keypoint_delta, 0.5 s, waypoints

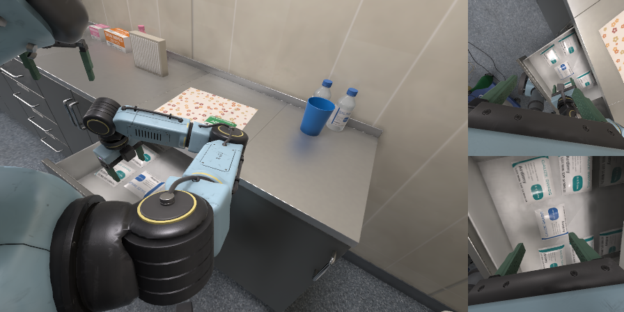R -268 521 480, 2 99 17, 52 -15 84, 87. L -402 270 547, 0 100 0, 97 0 22, 110. Camera 656, 8 67 74, 99 -12 0

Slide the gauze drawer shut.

R441487354522498567494477520 L500500500
